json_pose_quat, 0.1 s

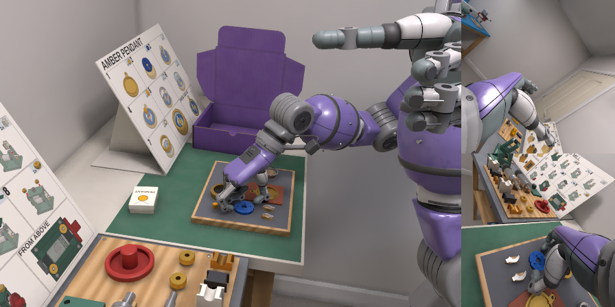R 495 -62 16, 0 0 -100, 89 46 0, 30, tips 16 16 107, 16 78 108, 6 44 74, -10 40 66. L 434 349 458, 93 36 -2, 36 -93 -3, 96, tips 15 12 123, 21 -106 124, 4 -106 125, -13 -107 122. Base. Camera 536 660 540, -1 -88 -48, -100 -2 5
{"right": {"position": [0.495, -0.062, 0.016], "rotation": [0.000, -0.517, -0.856, -0.002], "gripper": 0.030, "thumb": [0.016, 0.016, 0.107], "index": [0.016, 0.078, 0.108], "middle": [0.006, 0.044, 0.074], "ring": [-0.010, 0.040, 0.066]}, "left": {"position": [0.434, 0.349, 0.458], "rotation": [0.140, -0.703, -0.119, -0.687], "gripper": 0.096, "thumb": [0.015, 0.012, 0.123], "index": [0.021, -0.106, 0.124], "middle": [0.004, -0.106, 0.125], "ring": [-0.013, -0.107, 0.122]}, "base": [0.000, 0.000, 0.000]}

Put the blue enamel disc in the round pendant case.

{"right": {"position": [0.496, -0.061, 0.016], "rotation": [0.000, -0.517, -0.856, -0.003], "gripper": 0.029, "thumb": [0.016, 0.018, 0.107], "index": [0.016, 0.076, 0.108], "middle": [0.006, 0.044, 0.075]}}
